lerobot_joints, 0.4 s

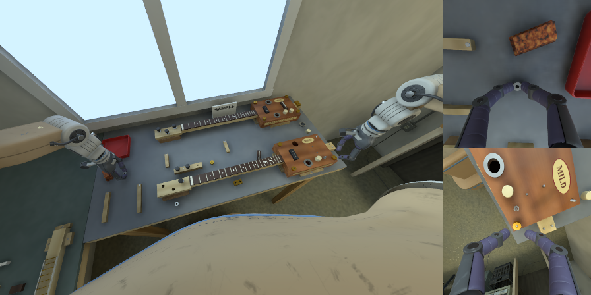R joints 74 84 -95 85 -68 0 118, 267 -589 103, 0 0 -100, 90 -45 0, 25, tips 0 -21 146, 0 21 146. L joints 78 28 -119 58 -55 8 -49, 447 344 18, 0 0 -100, 99 10 0, 10, tips 0 14 145, 0 -12 146. Torso joints 650. Base. Head -14 57. Camera 83 -19 646, 52 -13 -84, -25 -97 0
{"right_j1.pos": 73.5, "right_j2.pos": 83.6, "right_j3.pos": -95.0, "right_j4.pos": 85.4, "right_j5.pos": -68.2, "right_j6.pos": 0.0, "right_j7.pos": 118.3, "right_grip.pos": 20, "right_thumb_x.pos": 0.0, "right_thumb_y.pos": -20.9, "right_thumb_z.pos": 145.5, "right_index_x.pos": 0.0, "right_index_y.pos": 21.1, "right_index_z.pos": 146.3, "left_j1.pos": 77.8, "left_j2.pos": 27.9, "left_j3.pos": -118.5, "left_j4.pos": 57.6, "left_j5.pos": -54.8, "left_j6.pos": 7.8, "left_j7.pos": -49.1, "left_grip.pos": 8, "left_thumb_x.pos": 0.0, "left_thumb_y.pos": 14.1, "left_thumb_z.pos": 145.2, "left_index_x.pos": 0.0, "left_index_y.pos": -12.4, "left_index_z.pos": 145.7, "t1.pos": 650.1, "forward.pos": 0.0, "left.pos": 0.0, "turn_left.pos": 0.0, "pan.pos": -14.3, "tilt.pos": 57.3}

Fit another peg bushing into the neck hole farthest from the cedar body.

{"right_j1.pos": 73.5, "right_j2.pos": 83.7, "right_j3.pos": -95.0, "right_j4.pos": 85.4, "right_j5.pos": -68.2, "right_j6.pos": 0.0, "right_j7.pos": 118.3, "right_grip.pos": 20, "right_thumb_x.pos": 0.0, "right_thumb_y.pos": -20.8, "right_thumb_z.pos": 145.5, "right_index_x.pos": 0.0, "right_index_y.pos": 20.8, "right_index_z.pos": 146.2, "left_j1.pos": 81.3, "left_j2.pos": 30.3, "left_j3.pos": -117.2, "left_j4.pos": 63.2, "left_j5.pos": -58.0, "left_j6.pos": 6.6, "left_j7.pos": -47.4, "left_grip.pos": 0, "left_thumb_x.pos": 0.0, "left_thumb_y.pos": 5.2, "left_thumb_z.pos": 141.7, "left_index_x.pos": 0.0, "left_index_y.pos": 1.2, "left_index_z.pos": 139.7, "t1.pos": 650.1, "forward.pos": 0.1, "left.pos": 0.0, "turn_left.pos": 0.0, "pan.pos": -14.3, "tilt.pos": 57.3}
